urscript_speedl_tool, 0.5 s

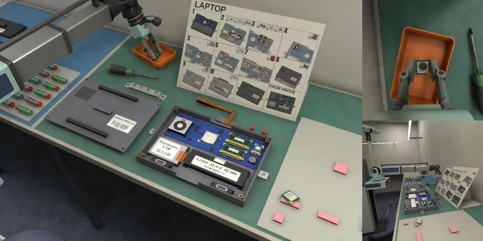R -149 800 1087, 37 91 -20, -47 0 -88, 31. Base. Camera 820, -4 74 67, 100 6 0

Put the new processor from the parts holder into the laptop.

speedl(in_tool([0.068, 0.075, -0.071, 0.00, -0.03, 0.54]), a=5)
rq_move(172)
set_base([0.000, 0.000, 0.000])
